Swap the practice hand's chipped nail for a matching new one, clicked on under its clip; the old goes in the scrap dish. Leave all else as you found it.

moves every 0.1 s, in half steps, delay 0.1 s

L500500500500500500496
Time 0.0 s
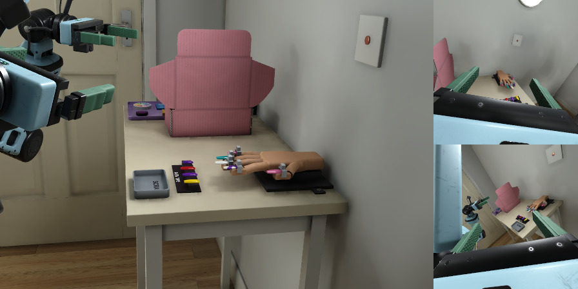C519 R455527388527507596592529472110e450586291 L452529515596508475474504403110e376599537

L507504495510502501500
L516510488524502503491
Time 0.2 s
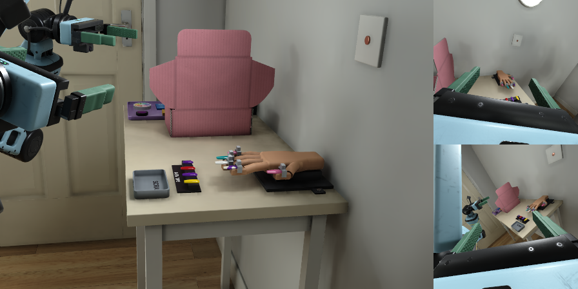C519 R455527388527507596592529472110e450586291 L452529515596508474474507404106e376598537

L532516477541504505500
L544522467560508509491
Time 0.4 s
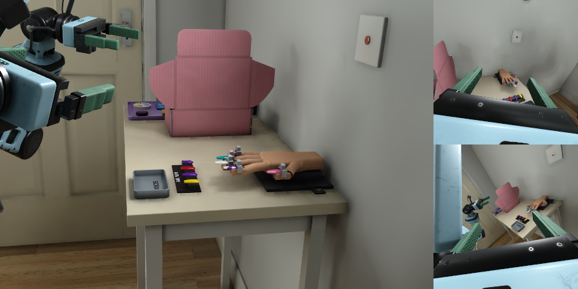C519 R455527388527507596592529472110e450586291 L456531512596514475472520406097e375595539

L551528462573510509500
L553528462575510509491
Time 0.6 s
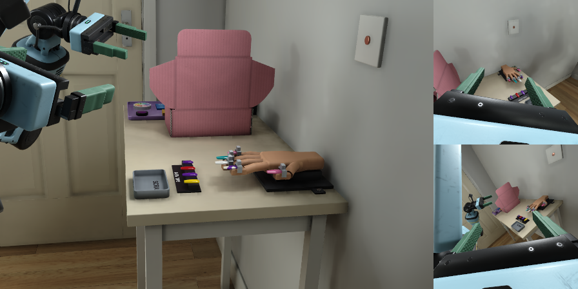C519 R455527388527507596592529472110e450586291 L461534508594524476468543416088e374586542

L552530461574514511500
L552530461573520512490
